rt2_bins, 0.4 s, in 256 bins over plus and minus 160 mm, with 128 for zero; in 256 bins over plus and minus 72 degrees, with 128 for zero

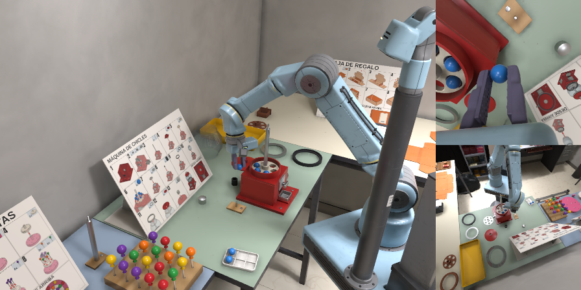R 435 333 156, -15 -1 -99, -6 100 0, 20. Base. Camera -616 843 918, 80 -33 -50, -38 -92 0

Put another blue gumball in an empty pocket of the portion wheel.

0 163 69 138 128 136 97 192 128 128 128
